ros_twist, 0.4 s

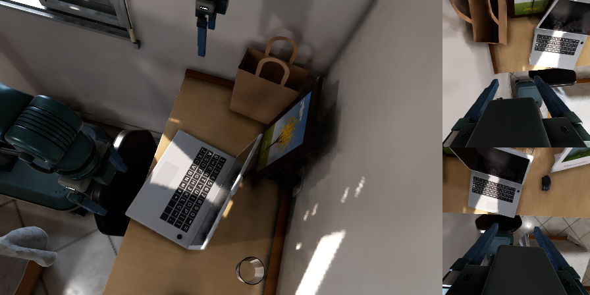R 720 -253 403, 10 -1 -100, -5 -100 1, 80. L 794 170 402, 0 0 -100, 0 -100 0, 80. Camera 918 -363 993, -2 40 -92, 96 25 9

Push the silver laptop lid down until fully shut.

right_twist: {linear: {x: 0.216, y: 0.078, z: 0.010}, angular: {x: -0.04, y: -0.24, z: -0.11}}
right_gripper: {position: 0.080}
left_twist: {linear: {x: 0.000, y: 0.000, z: 0.000}, angular: {x: 0.00, y: 0.00, z: 0.00}}
left_gripper: {position: 0.080}
